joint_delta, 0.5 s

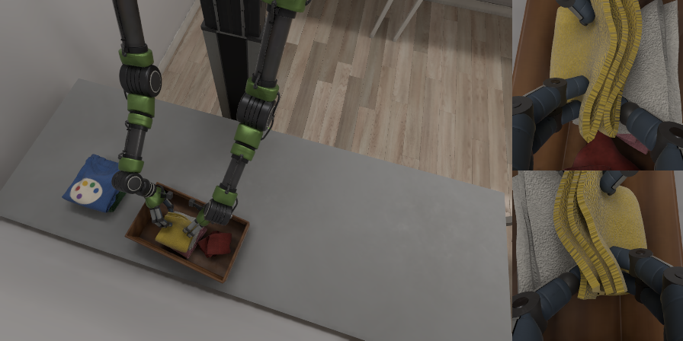R joints -6 22 51 25 -75 -20, 648 -57 871, 58 51 -64, 75 -3 66, 11, tips 0 -11 146, 12 16 147, -12 20 146. L joints -7 25 46 25 -74 -24, 651 34 871, 53 -55 -64, -75 3 -66, 12, tips 0 12 146, 12 -15 147, -12 -19 146. Torso joints 788. Base. Camera 683 307 1835, -33 -9 -94, -28 96 1

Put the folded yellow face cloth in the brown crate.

R502501505499502498534t500479499i500515500m500510501 L501504498499505497533t500519499i500484499m500489500 B500500500
